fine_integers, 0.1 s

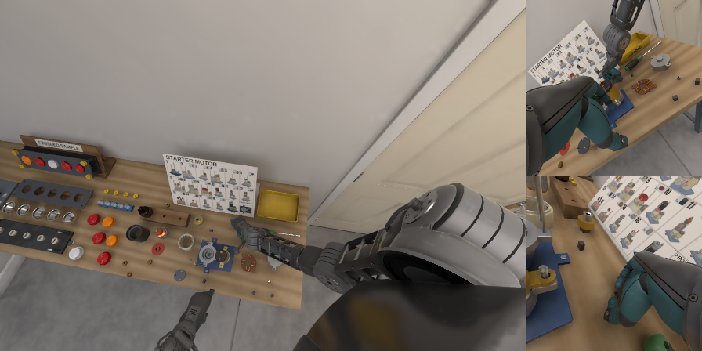R 417 -98 1, 5 16 -99, 96 -28 0, 10, tips 17 29 106, 18 65 108, 6 43 74, -10 40 66. L 280 160 173, 0 0 -100, -46 89 0, 36, tips 15 -12 124, 16 -82 126, 6 -43 74, -10 -40 66. Base. Camera 200 -46 1027, 28 -32 -90, -75 -66 0
41737,-9835,111,-24231,-18233,-2063,991,1742,2921,10605,1756,6485,10769,642,4339,7405,-989,4015,6625,28004,16001,17286,7485,-30508,45,3596,1535,-1171,12446,1558,-8203,12556,625,-4331,7388,-979,-4020,6601,0,0,0

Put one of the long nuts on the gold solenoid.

41756,-9918,-349,-24245,-18275,-2033,1010,1741,2903,10613,1758,6490,10756,587,4341,7417,-993,4018,6591,28012,15966,17280,7483,-30506,55,3604,1542,-1187,12447,1555,-8198,12558,627,-4346,7358,-977,-4020,6610,-6,-10,0
